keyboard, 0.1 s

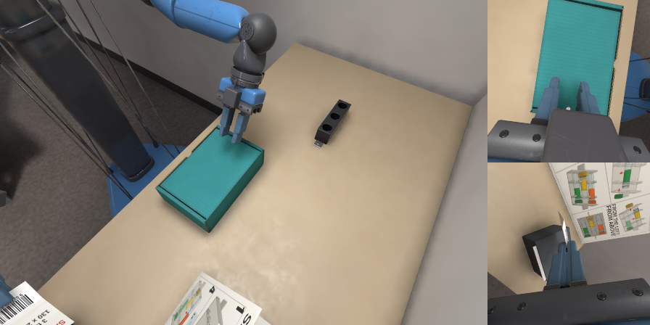R -385 418 31, 45 71 -55, 45 -71 -54, 0. L -45 464 382, -29 86 -43, -80 3 59, 28. Base. Camera 617, -2 84 54, 100 3 0

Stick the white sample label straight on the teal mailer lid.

R> d16 f1 w18 q1 x1
